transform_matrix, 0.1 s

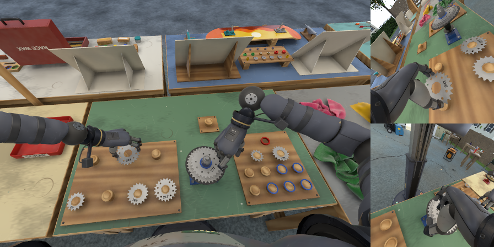R 325 -178 182, -22 -13 -97, -61 79 3, 31, tips 16 15 107, 16 79 107, 6 44 74, -10 40 66, -22 39 59. L 438 207 93, 1 -2 -100, -33 94 -2, 75, tips 15 -1 125, 24 -89 126, 6 -92 125, -10 -43 56, -22 -42 51. Base. Head -5 55. Camera 121 -6 720, 57 -5 -82, -8 -100 0
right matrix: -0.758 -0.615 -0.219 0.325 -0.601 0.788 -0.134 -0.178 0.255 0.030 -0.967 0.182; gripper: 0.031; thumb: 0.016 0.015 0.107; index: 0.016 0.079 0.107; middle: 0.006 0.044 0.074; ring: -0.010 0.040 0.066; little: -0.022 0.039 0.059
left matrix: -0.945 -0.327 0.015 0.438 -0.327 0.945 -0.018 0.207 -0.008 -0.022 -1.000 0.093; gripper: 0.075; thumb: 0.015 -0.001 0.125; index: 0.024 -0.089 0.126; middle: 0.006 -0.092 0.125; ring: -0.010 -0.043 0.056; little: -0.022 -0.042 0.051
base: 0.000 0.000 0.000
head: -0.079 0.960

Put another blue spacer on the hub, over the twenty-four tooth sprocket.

right matrix: -0.765 -0.605 -0.220 0.318 -0.591 0.796 -0.131 -0.202 0.254 0.030 -0.967 0.169; little: -0.021 0.039 0.059
left matrix: -0.951 -0.308 0.006 0.431 -0.308 0.951 -0.018 0.181 0.000 -0.019 -1.000 0.105; gripper: 0.060; thumb: 0.016 -0.016 0.125; index: 0.023 -0.081 0.126; middle: 0.006 -0.084 0.125; ring: -0.011 -0.043 0.057
